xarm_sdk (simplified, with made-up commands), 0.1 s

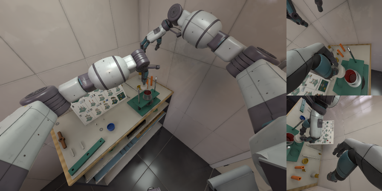R 848 -270 1260, 50 2 -87, -5 100 0, 78, tips 21 9 154, 33 107 155, 9 107 155. L 698 -182 1085, 0 1 -100, -96 29 0, 7, tips 22 -43 153, 33 -68 154, 9 -72 154. Base. Head -15 46. Camera 121 -21 1539, 67 -18 -72, -26 -97 0
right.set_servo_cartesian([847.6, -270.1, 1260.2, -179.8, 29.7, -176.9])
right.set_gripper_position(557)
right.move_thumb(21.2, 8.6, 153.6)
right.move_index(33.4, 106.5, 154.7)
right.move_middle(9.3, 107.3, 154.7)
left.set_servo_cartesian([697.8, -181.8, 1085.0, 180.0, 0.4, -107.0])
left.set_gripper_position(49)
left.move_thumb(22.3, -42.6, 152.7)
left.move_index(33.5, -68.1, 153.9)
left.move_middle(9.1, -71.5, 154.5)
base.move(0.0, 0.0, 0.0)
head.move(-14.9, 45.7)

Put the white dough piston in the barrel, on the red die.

right.set_servo_cartesian([847.9, -270.0, 1260.6, -179.8, 29.8, -176.9])
right.set_gripper_position(560)
right.move_thumb(21.1, 8.7, 153.6)
right.move_middle(9.2, 107.5, 154.8)
left.set_servo_cartesian([672.6, -195.8, 1080.2, 179.8, 1.0, -101.6])
left.set_gripper_position(0)
left.move_thumb(22.6, -54.4, 149.3)
left.move_index(32.5, -63.4, 152.5)
left.move_middle(8.6, -64.4, 151.4)
base.move(0.1, -0.2, 0.0)
